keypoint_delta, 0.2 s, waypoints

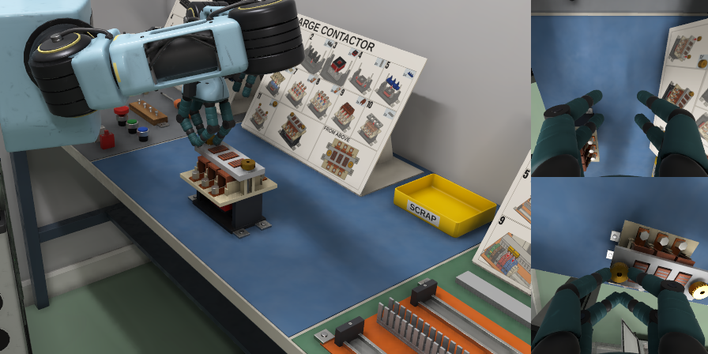R -102 542 1176, -5 100 -7, 79 0 -61, 17, tips 19 -17 130, 19 17 130, -19 5 127, -19 -5 127. L -64 519 1370, 0 100 0, 81 0 59, 45, tips 19 31 131, 19 -30 131, -19 -30 131, -19 30 131. Base. Camera 681, 1 47 88, 100 -3 0

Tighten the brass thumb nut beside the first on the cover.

R499499504516501513467501515t500524488i500465478m500475483r500525482 L500500500497501498504501503t500500500i500500500m500500500r500500500 B500500500
